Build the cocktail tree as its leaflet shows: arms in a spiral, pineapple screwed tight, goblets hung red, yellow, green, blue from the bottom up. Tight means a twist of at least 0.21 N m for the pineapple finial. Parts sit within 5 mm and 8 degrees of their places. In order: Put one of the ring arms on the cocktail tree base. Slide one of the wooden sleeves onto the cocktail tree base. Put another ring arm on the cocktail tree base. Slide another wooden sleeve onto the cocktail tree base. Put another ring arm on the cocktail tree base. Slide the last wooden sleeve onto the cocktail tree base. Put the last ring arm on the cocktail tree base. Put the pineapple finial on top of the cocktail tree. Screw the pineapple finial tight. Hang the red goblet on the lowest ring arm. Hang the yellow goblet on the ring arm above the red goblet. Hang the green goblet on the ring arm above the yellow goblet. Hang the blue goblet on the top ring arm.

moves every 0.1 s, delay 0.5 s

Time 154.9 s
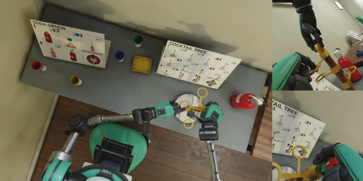C586 R587764243499600498548502588035t515523624i524573625m506573625r490542556l478541551e583731138 L556782244569571516431571485040t515491624i515416625m507456574r490460566l479461559e426789223

R499500501501442501500t500507500i499497500m500497500r500500502l501500501
R498499501502460501500t500502500i500498500r500500501l500500501
R498499500501482501500t500504500i500497500m500497500l500500499
Rt500510498i500494499m500495499r500501498l500500498
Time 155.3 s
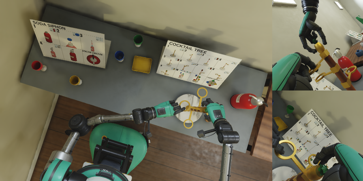C586 R587764243500600499472501596039t515520624i524574625m506574625r490540561l478540556e582732143 L556782244569571516431571484040t515491624i515416625m507456574r490460566l479461559e426789223

R500499499500500500500t501516497i499492499m500493498r500500497
Rt499499500i500501500m500501500r500500501l500500501
Rt500496501m500503501r500500502
Ri500505501m500503501r500500502
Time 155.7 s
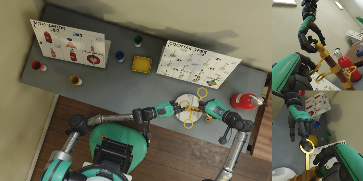C586 R586764244499600500419499558032t516523624i524571625m506571625r490540565l479539559e579733157 L556782244569571515431571484040t515491624i515416625m507456574r490460566l479461559e426789223

Rt500497501i500502501r500500501 L499500501
hold
Ri500499500
Rt500501500
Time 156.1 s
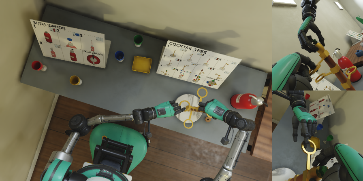C586 R587764243499600500418499557027t515526624i523567625m506568624r490540564l479539558e579733157 L556782244569571516431571485040t515491624i515416625m507456574r490460566l479461559e426789223

hold
Rt500508500i500494500m500495500 L499499500
R501499500500502500500t500513500i500488500m500489500
Rt500508500i500488500m500488500 L499498500
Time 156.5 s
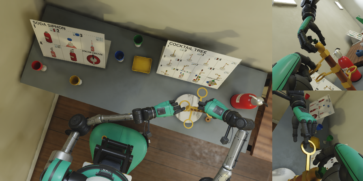C586 R586764244499600500418500557034t515522625i524571626m506571625r490540566l478539559e579733157 L555782244569571515431571484040t515491624i515416625m507456574r490460566l479461559e426789223

Rt500508498i500498499m500499499 L500497500
Rt502522492i498493496m499493495r500501498l501500498
R501501499t503535485i497487493m499488492r500500497
Rt504538483i497484493m499485492l501500497
